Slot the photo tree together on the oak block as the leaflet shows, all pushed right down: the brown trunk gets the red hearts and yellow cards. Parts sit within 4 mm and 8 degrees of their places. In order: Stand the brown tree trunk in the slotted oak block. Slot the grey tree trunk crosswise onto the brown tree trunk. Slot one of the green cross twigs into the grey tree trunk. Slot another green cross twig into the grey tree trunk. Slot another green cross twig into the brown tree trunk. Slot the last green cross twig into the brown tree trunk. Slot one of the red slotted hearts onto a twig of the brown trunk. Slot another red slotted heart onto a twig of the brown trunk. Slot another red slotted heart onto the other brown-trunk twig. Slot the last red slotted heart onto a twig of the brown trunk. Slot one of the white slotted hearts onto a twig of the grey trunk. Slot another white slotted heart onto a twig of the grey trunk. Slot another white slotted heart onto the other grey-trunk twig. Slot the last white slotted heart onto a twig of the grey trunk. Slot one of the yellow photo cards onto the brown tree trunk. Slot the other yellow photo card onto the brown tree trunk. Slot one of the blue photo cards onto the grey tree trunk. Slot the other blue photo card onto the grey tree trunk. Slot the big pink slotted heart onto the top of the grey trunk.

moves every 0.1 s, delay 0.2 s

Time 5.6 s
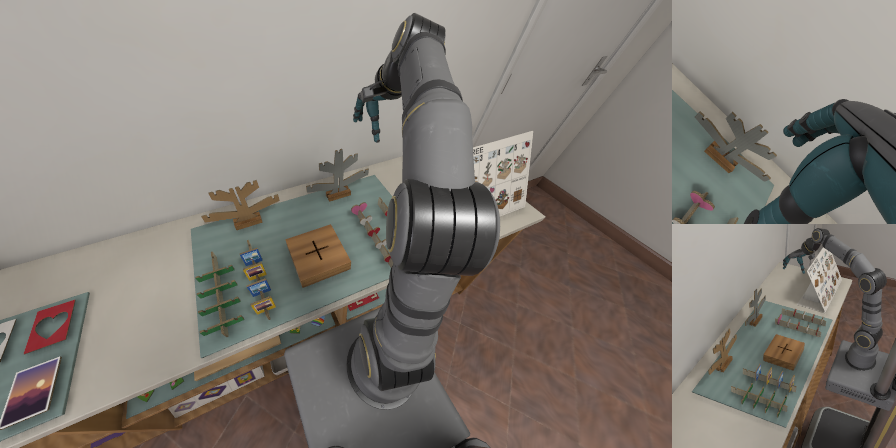C551 R522576386500600500460500591081t513490603i518589604m503590605e530546288 E477551

R470515500t500512501i500489501m500488500
R459521500t500512500i500488500m500488500
R449526501t500511500i500490500m500488500
R444528502500500501500t500511500i500489500m500488500
R441529504t500513500i500489500m500488500
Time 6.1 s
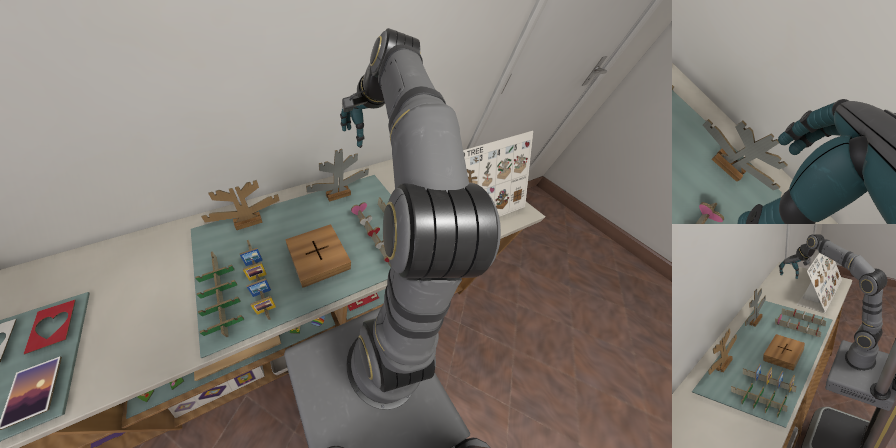C551 R510582386500600500460500591058t513504604i518574605m503575605e528546286 E477551

R441529506t500512500i500489500m500488500
R441529507500500501500t500511500i500488500m500488500
R440530508t500510500i500492500m500492500
R441529510499500501500t500503500i500494500m500495500
R440529511t500504500i500496500m500497500
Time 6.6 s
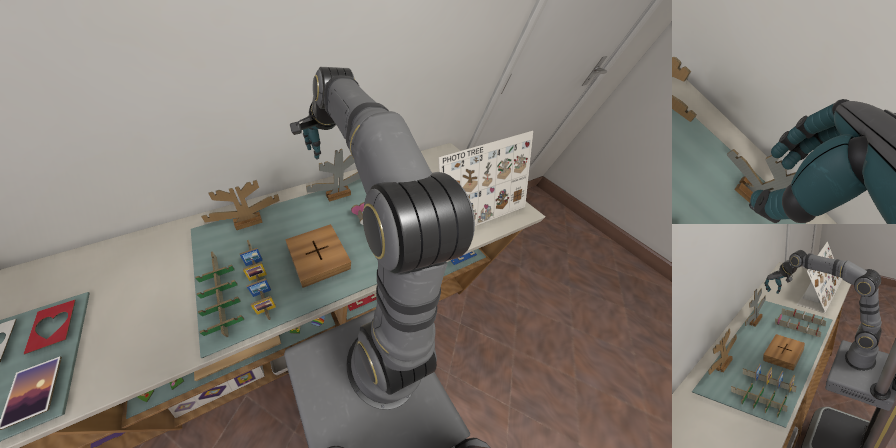C551 R482596388499600500460500591023t513521605i518557606m503557605e523547291 E477551

R441528513500500502500t500503499i500496499
R441528514t501511497i500492498m500496499
R442527514500500502500t500502499i500498499m500499499
R442527515t501506499i500496499m500497499
R442528515499500502500t499496501i500504501m500501500
